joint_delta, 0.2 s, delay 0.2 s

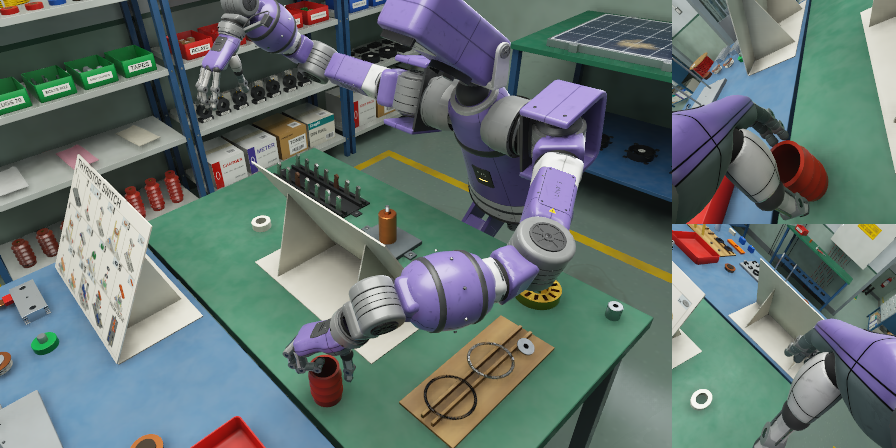R joints 138 83 -62 88 96 -97 -6, 445 -466 337, 0 0 -100, 97 25 0, 96, tips 15 -12 123, 21 106 124, 4 106 125, -13 107 122. L joints 110 31 -69 56 97 -66 -42, 674 150 71, 0 0 -100, -50 87 0, 72, tips 15 -3 125, 24 -90 125, 6 -90 125, -10 -40 66. Torso joints 338. Base. Camera 995 644 794, -49 -65 -58, -76 64 -7

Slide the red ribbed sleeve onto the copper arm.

L497499500498499502498495t500497500i500504500m500504500r500501500 B500500500
